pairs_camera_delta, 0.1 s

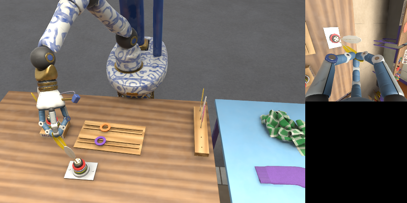R -324 109 808, 9 98 18, -62 20 -76, 1, tips 0 -10 143, 6 3 143, -7 4 143. Base. Camera 885, 1 -72 -69

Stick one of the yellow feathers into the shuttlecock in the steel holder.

position x=+0 y=+1 z=+1 grip=-1 thumb thumb_x=-1 thumb_y=+1 thumb_z=-1 index index_x=-7 index_y=+2 index_z=-3 middle middle_x=+11 middle_y=-5 middle_z=-7 | base forward=+0 left=+0 turn_left=+0.0
